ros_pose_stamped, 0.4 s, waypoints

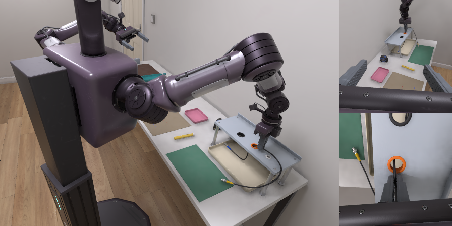R 490 -479 173, -1 -5 -100, 98 -20 0, 4. L 471 263 427, 16 -93 -33, -97 -9 -22, 110. Base. Camera -269 -582 719, 66 53 -54, 66 -75 8
right_pose: {position: {x: 0.4902, y: -0.4793, z: 0.1728}, orientation: {x: 0.774, y: 0.632, z: -0.021, w: 0.016}}
right_gripper: {position: 0.0040}
left_pose: {position: {x: 0.4710, y: 0.2635, z: 0.4266}, orientation: {x: 0.559, y: -0.593, z: 0.484, w: 0.318}}
left_gripper: {position: 0.1100}
base: {forward: 0.0000, left: 0.0000, turn_left: 0.000}

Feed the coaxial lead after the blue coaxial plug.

right_pose: {position: {x: 0.4913, y: -0.4709, z: 0.1685}, orientation: {x: 0.774, y: 0.632, z: -0.033, w: 0.025}}
right_gripper: {position: 0.0000}
left_pose: {position: {x: 0.4709, y: 0.2636, z: 0.4266}, orientation: {x: 0.559, y: -0.593, z: 0.484, w: 0.318}}
base: {forward: 0.0000, left: 0.0001, turn_left: 0.000}
